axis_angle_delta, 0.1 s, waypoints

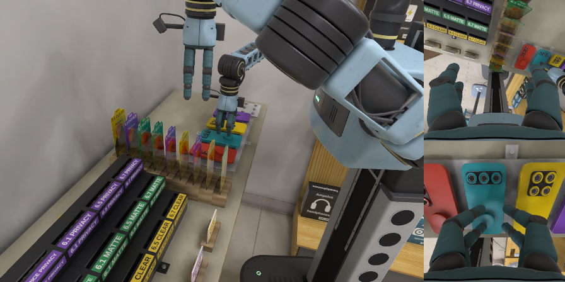R 329 -263 65, -1 0 -100, -27 -96 0, 27, tips 18 -22 131, 19 22 131, -19 21 131, -19 -22 131. L 428 20 336, 0 0 -100, 0 -100 0, 112, tips 19 66 131, 19 -66 131, -19 -66 131, -19 66 131. Base. Camera 417 627 568, -4 -85 -53, -100 1 7

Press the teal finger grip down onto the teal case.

right position: 0.2 -0.5 -0.4; rotation: -0.66 -0.73 -0.17 0.1; gripper: 2.8; thumb: 0.0 -0.1 0.0; index: 0.0 0.0 0.0; middle: 0.0 0.0 0.0; ring: 0.0 0.0 0.0
left position: 0.0 0.1 0.0; rotation: -0.69 -0.72 0.03 0.1
base: 0.0 0.0 0.0
